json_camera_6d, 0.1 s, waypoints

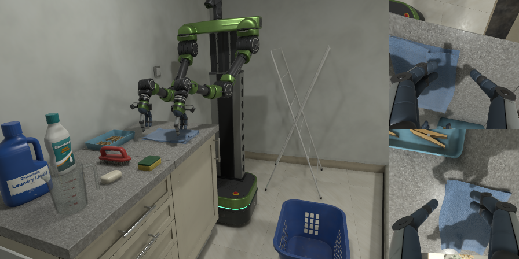R -278 -18 1553, 3 94 34, 19 -34 92, 60, tips 0 -39 146, 12 38 147, -12 38 147. L -74 1 1445, 4 93 37, -31 37 -88, 60, tips 0 39 146, 12 -38 146, -12 -38 147. Camera 1372, -7 -95 -30
{"right": {"position": [-0.278, -0.018, 1.553], "rotation": [-0.981, -0.034, 0.189, 0.189, -0.340, 0.921], "gripper": 0.060, "thumb": [0.000, -0.039, 0.146], "index": [0.012, 0.038, 0.147], "middle": [-0.012, 0.038, 0.147]}, "left": {"position": [-0.074, 0.001, 1.445], "rotation": [0.951, 0.074, -0.302, -0.307, 0.366, -0.879], "gripper": 0.060, "thumb": [0.000, 0.039, 0.146], "index": [0.012, -0.038, 0.146], "middle": [-0.012, -0.038, 0.147]}}

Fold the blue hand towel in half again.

{"right": {"position": [-0.235, -0.021, 1.557], "rotation": [-1.000, 0.013, -0.011, -0.015, -0.368, 0.930], "gripper": 0.061, "thumb": [0.000, -0.040, 0.145], "index": [0.012, 0.039, 0.146], "middle": [-0.012, 0.038, 0.147]}, "left": {"position": [-0.076, -0.001, 1.429], "rotation": [0.885, 0.127, 0.448, 0.325, 0.520, -0.790], "gripper": 0.060, "thumb": [0.000, 0.040, 0.145], "index": [0.012, -0.038, 0.146], "middle": [-0.012, -0.038, 0.147]}}
